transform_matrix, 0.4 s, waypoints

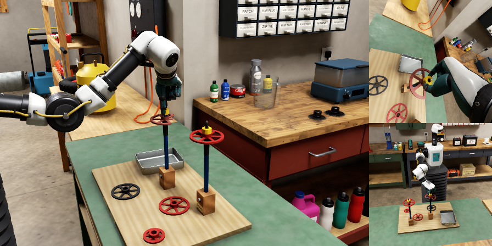R 655 -239 308, 0 0 -100, 60 80 0, 12, tips 17 28 124, 15 64 126, 6 45 63, -10 42 56, -22 42 51. Base. Camera 129 -1136 650, 52 78 -35, 83 -56 -1
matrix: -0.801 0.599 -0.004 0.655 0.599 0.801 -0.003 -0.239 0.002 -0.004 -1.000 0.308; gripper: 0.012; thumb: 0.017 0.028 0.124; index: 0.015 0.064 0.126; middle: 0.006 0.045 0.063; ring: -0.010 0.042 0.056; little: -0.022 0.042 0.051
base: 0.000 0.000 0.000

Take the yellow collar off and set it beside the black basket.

matrix: -0.946 0.323 -0.004 0.656 0.323 0.946 -0.001 -0.241 0.003 -0.002 -1.000 0.312; gripper: 0.000; thumb: 0.015 0.045 0.119; index: 0.018 0.046 0.119; little: -0.022 0.041 0.051
